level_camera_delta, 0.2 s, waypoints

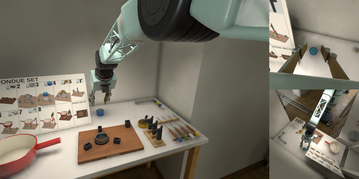R -207 383 825, -25 84 49, 89 0 45, 68. Camera 1200, 1 34 94, 100 -3 0

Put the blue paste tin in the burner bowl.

R499517501501500501500
